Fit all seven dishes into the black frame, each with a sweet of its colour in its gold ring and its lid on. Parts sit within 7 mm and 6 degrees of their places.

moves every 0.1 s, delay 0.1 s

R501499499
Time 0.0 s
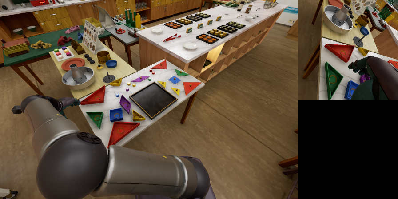C550 R395635340500600500484500599096t515488623i521606624m504606625r487607622l472604602e470556262

B502498502
B508494507
B517489515
B525483523
B533477530
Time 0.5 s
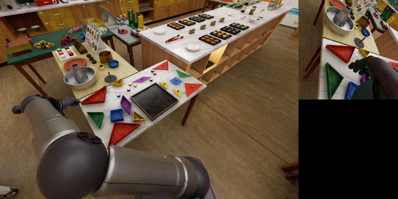C550 R396635340500600500485500599096t515488623i521606624m504606625r487607622l472604602e470555262

B540473536
B546469541
B550466545
B554464549
B556463551
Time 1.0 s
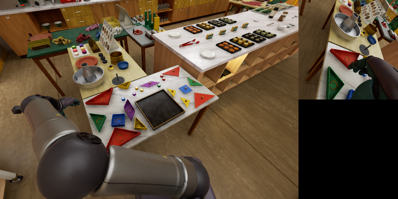C550 R395635340500600500485500599096t515488623i521606624m504606625r487607622l472604602e468555260

B558463552
B558463552
B557463551
B553464549
B549467545
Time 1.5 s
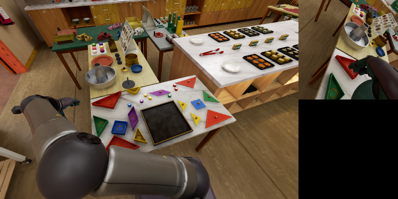C550 R395635340500600500485500599096t515488623i521606624m504606625r487607622l472604602e469556261

B544470541
B539474535
B532478529
B524483522
B516489515
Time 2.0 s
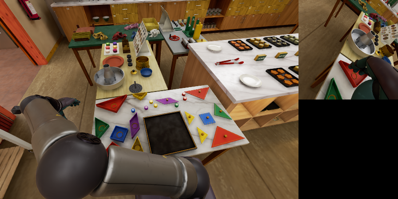C550 R395635340500600500485500599096t515488623i521606624m504606625r487607622l472604602e469556261

B508495507
R501499499
hold
hold
hold
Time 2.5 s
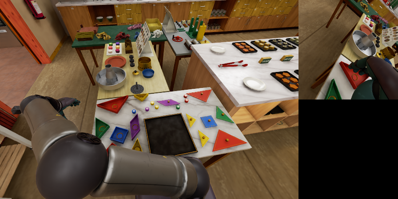C550 R395635340500600500484500599096t515488623i521606624m504606625r487607622l472604602e470556262

hold
hold
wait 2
Rr500497501
Ri501500500m501500500r500476499l501488505
Ri502500500m502500500r501442481l505457504
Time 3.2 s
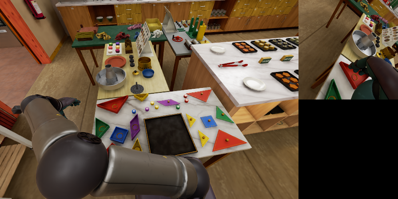C550 R395635340500600500485500599096t515488623i521606624m504606625r487600623l472602603e470556262

Rr502439455l507437481
Ri502500500r502460450l505449457
Rl503476457
Rr501499488
Rr501500497l501501491
